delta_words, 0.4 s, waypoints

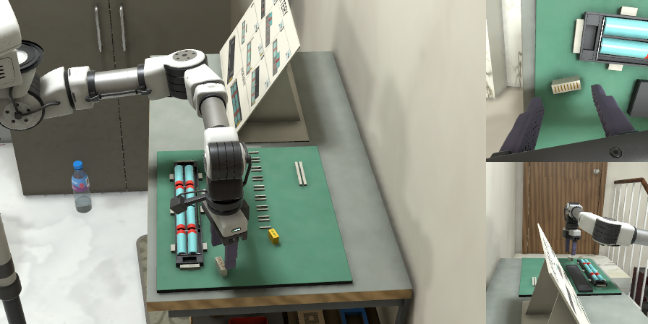R -12 1053 1033, 0 100 0, -40 0 92, 56. Camera 1115, 2 63 78, 100 -2 0

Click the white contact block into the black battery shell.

R left 1 down 26 cw 1
